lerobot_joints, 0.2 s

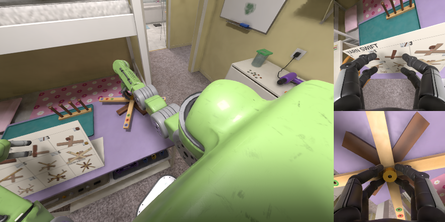R joints 15 58 14 25 40 -119 -4, 682 -358 82, 0 -1 -100, 87 49 0, 23, tips 19 -20 146, 18 20 147, -18 20 147, -18 -19 146. L joints -1 -9 92 56 47 -131 97, 600 194 295, 57 0 -82, -54 -75 -38, 56, tips 18 36 146, 18 -36 146, -18 -36 146, -18 36 146. Torso joints 618. Base. Head -50 52. Camera 83 -59 698, 39 -47 -79, -77 -64 0
{"right_j1.pos": 14.9, "right_j2.pos": 57.5, "right_j3.pos": 14.0, "right_j4.pos": 25.5, "right_j5.pos": 40.3, "right_j6.pos": -119.4, "right_j7.pos": -4.0, "right_grip.pos": 18, "right_thumb_x.pos": 18.5, "right_thumb_y.pos": -19.6, "right_thumb_z.pos": 146.3, "right_index_x.pos": 18.4, "right_index_y.pos": 19.5, "right_index_z.pos": 146.8, "right_middle_x.pos": -18.4, "right_middle_y.pos": 19.5, "right_middle_z.pos": 146.8, "right_ring_x.pos": -18.4, "right_ring_y.pos": -19.2, "right_ring_z.pos": 146.5, "left_j1.pos": -0.6, "left_j2.pos": -8.7, "left_j3.pos": 92.2, "left_j4.pos": 55.6, "left_j5.pos": 47.5, "left_j6.pos": -131.3, "left_j7.pos": 96.8, "left_grip.pos": 44, "left_thumb_x.pos": 18.4, "left_thumb_y.pos": 35.6, "left_thumb_z.pos": 146.3, "left_index_x.pos": 18.4, "left_index_y.pos": -36.0, "left_index_z.pos": 146.1, "left_middle_x.pos": -18.4, "left_middle_y.pos": -36.0, "left_middle_z.pos": 146.1, "left_ring_x.pos": -18.4, "left_ring_y.pos": 36.0, "left_ring_z.pos": 146.1, "t1.pos": 618.2, "forward.pos": 0.0, "left.pos": 0.0, "turn_left.pos": 0.0, "pan.pos": -50.2, "tilt.pos": 52.0}

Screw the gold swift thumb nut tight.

{"right_j1.pos": 14.9, "right_j2.pos": 58.2, "right_j3.pos": 11.2, "right_j4.pos": 28.3, "right_j5.pos": 40.9, "right_j6.pos": -120.5, "right_j7.pos": -31.4, "right_grip.pos": 19, "right_thumb_x.pos": 18.6, "right_thumb_y.pos": -19.7, "right_thumb_z.pos": 146.3, "right_index_x.pos": 18.4, "right_index_y.pos": 19.4, "right_index_z.pos": 146.9, "right_middle_x.pos": -18.4, "right_middle_y.pos": 19.9, "right_middle_z.pos": 146.6, "right_ring_x.pos": -18.4, "right_ring_y.pos": -19.1, "right_ring_z.pos": 146.5, "left_j1.pos": -0.6, "left_j2.pos": -8.6, "left_j3.pos": 92.2, "left_j4.pos": 55.6, "left_j5.pos": 47.4, "left_j6.pos": -131.2, "left_j7.pos": 96.8, "left_grip.pos": 44, "left_thumb_x.pos": 18.4, "left_thumb_y.pos": 35.6, "left_thumb_z.pos": 146.3, "left_index_x.pos": 18.4, "left_index_y.pos": -36.3, "left_index_z.pos": 146.1, "left_middle_x.pos": -18.4, "left_middle_y.pos": -36.3, "left_middle_z.pos": 146.1, "left_ring_x.pos": -18.4, "left_ring_y.pos": 36.3, "left_ring_z.pos": 146.1, "t1.pos": 618.2, "forward.pos": 0.0, "left.pos": 0.0, "turn_left.pos": 0.0, "pan.pos": -50.2, "tilt.pos": 52.0}
